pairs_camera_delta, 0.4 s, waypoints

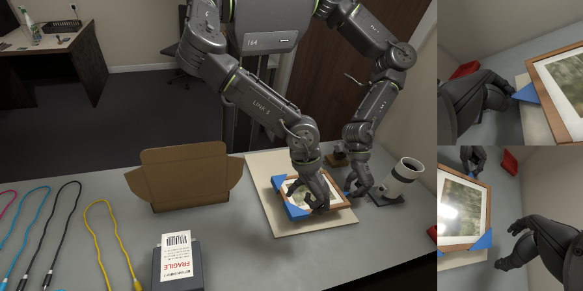R 220 147 572, -28 75 60, 84 50 -22, 61, tips 13 2 105, 20 76 106, 5 76 106, -8 34 56, -18 33 50. L 431 159 725, -28 79 55, -46 -61 65, 0, tips 12 -34 104, 20 -44 105, 5 -44 104, -8 -35 50, -18 -34 46. Base. Camera 650, 0 -73 -68

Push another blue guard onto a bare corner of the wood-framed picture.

R: position x=+0 y=+0 z=+0 grip=+1 thumb thumb_x=+0 thumb_y=+0 thumb_z=+0 index index_x=+0 index_y=+0 index_z=+0 middle middle_x=+0 middle_y=+0 middle_z=+0 ring ring_x=-1 ring_y=+0 ring_z=+0 little little_x=+0 little_y=+0 little_z=-1 | L: position x=+21 y=-12 z=+12 rotation rx=+0.1 ry=+0.0 rz=+0.0 thumb thumb_x=+1 thumb_y=-3 thumb_z=-1 index index_x=-1 index_y=+3 index_z=-1 middle middle_x=+0 middle_y=+1 middle_z=-1 ring ring_x=+0 ring_y=+0 ring_z=+0 little little_x=+0 little_y=+0 little_z=-1 | base forward=+0 left=+0 turn_left=+0.0
